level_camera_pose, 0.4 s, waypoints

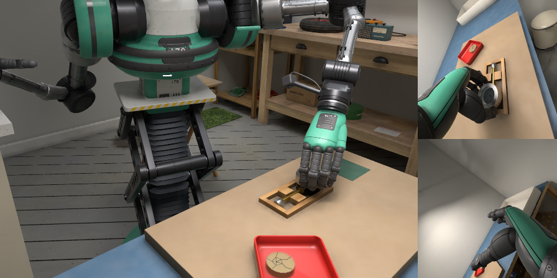R -361 148 616, 92 -10 -37, -37 -4 -93, 96, tips 15 -12 123, 21 106 124, 4 106 125, -13 107 122, -28 104 102. L 215 370 636, 0 100 1, 44 0 90, 50, tips 14 -16 124, 20 -82 125, 4 -80 125, -12 -74 122, -27 -77 109. Base. Camera 1248, 0 41 91, 100 -1 0
R410537404592490463463496407096t500500500i500500500m500500500r500500500l500500500 L554593409500600501544500590050t500500500i500500500m500500500r500500500l500500500 B500500500

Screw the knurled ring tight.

L553592409499600501589500545035t505472494i500520497m501511498
